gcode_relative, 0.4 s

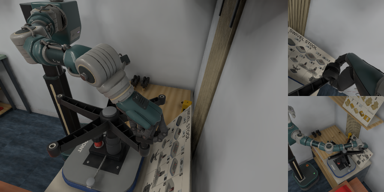R 584 -657 1097, 0 1 -100, 98 -19 0, 40, tips 14 19 124, 24 73 125, 6 74 125, -11 43 56, -22 41 51. Base. Camera 592 -955 1429, -5 82 -57, 100 7 2

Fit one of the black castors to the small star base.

G91 G1 X-0.1 Y-0.1 Z0.4 A0.0 B0.0 C0.0 S44.9
M100 (thumb) -4.4 -43.4 15.2
M100 (index) 2.1 23.8 6.0
M100 (middle) 0.6 21.8 6.7
